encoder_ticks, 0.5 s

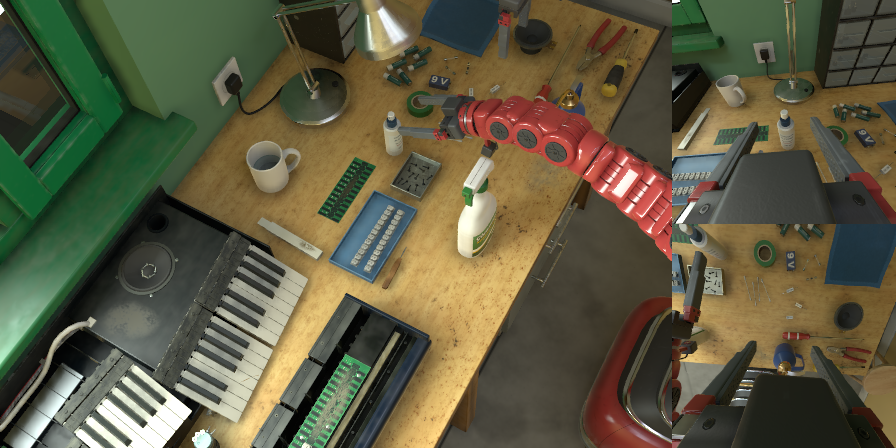R joints 45 33 -29 1 9 -33 15, 679 -181 253, 0 0 -100, 0 -100 0, 80. L joints 13 10 -25 15 -55 -12 15, 797 20 164, 88 0 -47, 0 -100 0, 76. Torso joints 727. Camera 269 875 1527, 34 -36 -87, -85 -52 -12
2559,2428,1717,2062,2147,1669,2213,80,2198,2158,1769,2220,1422,1908,2215,76,727

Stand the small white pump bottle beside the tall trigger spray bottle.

2556,2427,1718,2062,2146,1669,2213,80,2196,2158,1771,2220,1426,1908,2214,76,669
